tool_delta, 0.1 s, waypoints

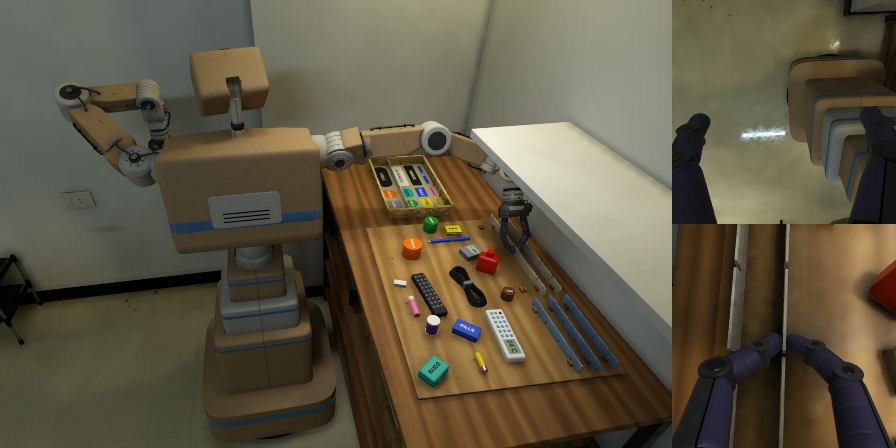R 557 848 1007, 7 82 -56, -99 0 -13, 0, tips 0 -9 147, 0 8 148. L -583 787 1326, 0 100 0, 98 0 18, 126, tips 0 75 146, 0 -74 147. Base. Camera 882, 1 60 80, 100 -1 0

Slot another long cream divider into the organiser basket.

R500500500500500500499t500520488i500470480 L500500500500500500500
